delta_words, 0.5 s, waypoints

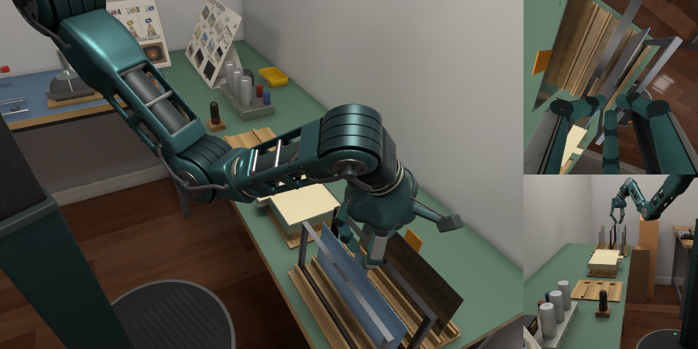R 162 450 349, 0 100 0, -91 0 -41, 15, tips 0 -16 152, 14 8 152, -14 8 152. Base. Camera 643, -1 64 77, 100 1 0

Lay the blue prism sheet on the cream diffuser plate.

R left 1 down 15 away 1 tipaway 0 open 1t500500500i501500500m500500500
